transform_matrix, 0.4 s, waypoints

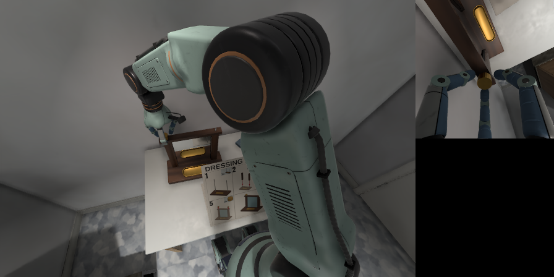R 461 236 272, 0 0 -100, -45 89 0, 40, tips 0 -28 146, 24 14 146, -24 14 147. Base. Camera 45 188 758, 58 -18 -80, -30 -96 0
matrix: -0.894 -0.448 0.003 0.461 -0.448 0.894 -0.003 0.236 -0.001 -0.004 -1.000 0.272; gripper: 0.040; thumb: 0.000 -0.028 0.146; index: 0.024 0.014 0.146; middle: -0.024 0.014 0.147
base: 0.000 0.000 0.000

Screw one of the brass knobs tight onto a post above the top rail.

matrix: -0.201 -0.980 0.003 0.461 -0.980 0.201 0.000 0.236 -0.001 -0.002 -1.000 0.272; gripper: 0.036; thumb: 0.000 -0.025 0.146; index: 0.021 0.012 0.146; middle: -0.020 0.012 0.147
